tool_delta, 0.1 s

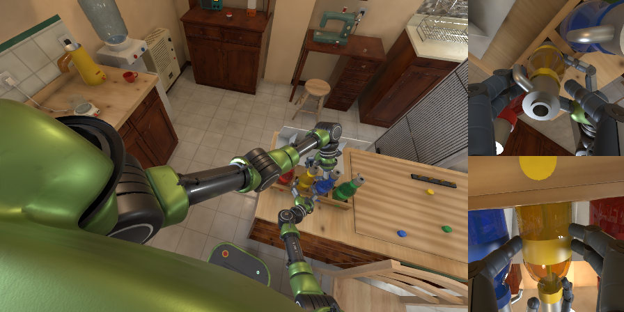R 360 861 364, 29 20 94, -95 0 30, 55, tips 0 -36 145, 12 34 146, -12 37 146. L 375 758 387, -2 100 6, 37 6 -93, 49, tips 0 32 145, 12 -33 147, -12 -35 147. Base. Camera 965, 0 85 53, 100 0 0

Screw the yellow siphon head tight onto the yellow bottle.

R499500501500500500485t500529492i500476494m500474493 L500500501500500500504t500504500i500498500m500501500 B500500500
